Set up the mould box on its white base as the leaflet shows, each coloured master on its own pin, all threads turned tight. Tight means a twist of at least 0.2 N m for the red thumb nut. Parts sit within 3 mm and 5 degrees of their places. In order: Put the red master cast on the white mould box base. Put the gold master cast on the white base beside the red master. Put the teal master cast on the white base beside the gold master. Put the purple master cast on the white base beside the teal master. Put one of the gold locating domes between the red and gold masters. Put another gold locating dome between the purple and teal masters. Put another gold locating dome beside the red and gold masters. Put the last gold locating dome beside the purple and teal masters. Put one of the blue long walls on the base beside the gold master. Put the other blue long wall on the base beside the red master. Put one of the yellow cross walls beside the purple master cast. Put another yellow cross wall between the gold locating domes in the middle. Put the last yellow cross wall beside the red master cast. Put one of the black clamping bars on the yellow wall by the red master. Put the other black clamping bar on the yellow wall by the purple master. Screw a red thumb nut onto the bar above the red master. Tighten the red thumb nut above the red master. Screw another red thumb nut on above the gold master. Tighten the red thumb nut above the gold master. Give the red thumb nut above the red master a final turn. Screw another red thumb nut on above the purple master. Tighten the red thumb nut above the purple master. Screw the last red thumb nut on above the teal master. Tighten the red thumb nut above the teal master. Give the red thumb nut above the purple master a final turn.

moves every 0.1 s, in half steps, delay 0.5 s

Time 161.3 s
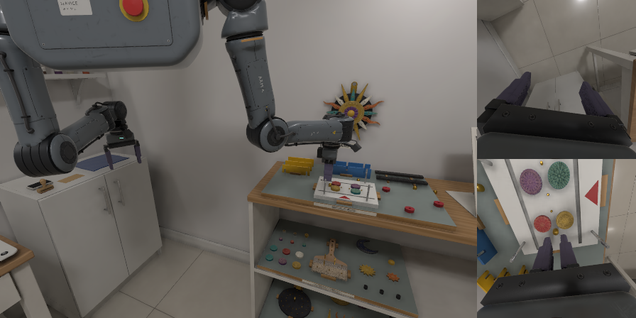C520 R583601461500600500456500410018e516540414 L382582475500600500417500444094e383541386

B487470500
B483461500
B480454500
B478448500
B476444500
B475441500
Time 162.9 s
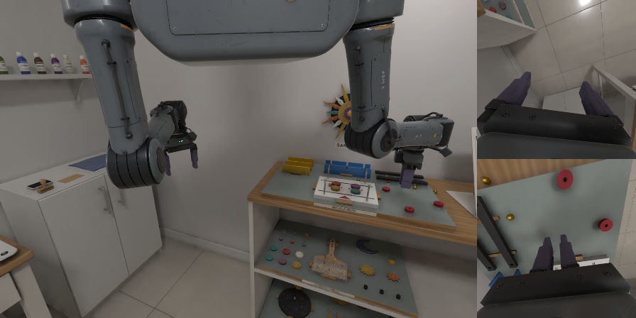C520 R647601440500600500456500410018e580540392 L446582453500600500417500444094e447541364

hold
hold
hold
hold
hold
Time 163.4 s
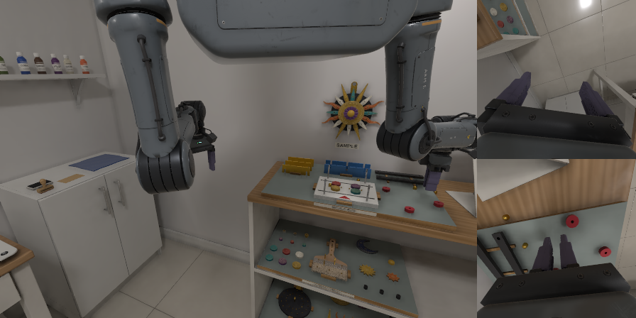C520 R661601434500600500456500410018e594540386 L460582447500600500417500444094e461541359

hold
hold
R505500504501514502510
R510500508501530502500
R515500514502550503500
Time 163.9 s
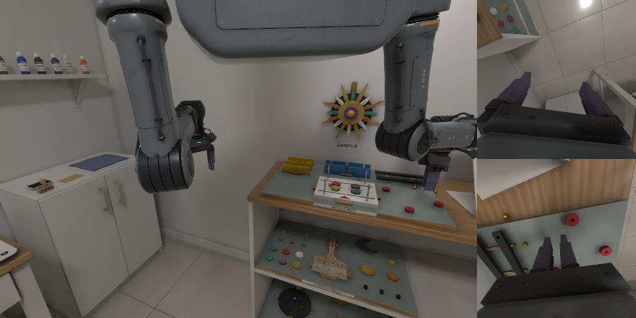C520 R661601434500600500456500410018e594540387 L459582448500600500417500444094e460541359

R521500520505570504500
R523498523507580503500
R526498524507584503500
R526500524507584503500
R528500523508584502500
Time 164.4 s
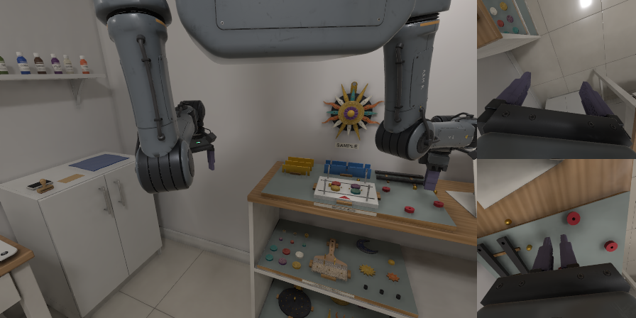C520 R663601436499600501437500422018e595539388 L459582448500600500417500444094e460541359

R528500523507584500500
R528500523506582499500
R529500522508582498500
R529500522507584496500
R528502520506584494500
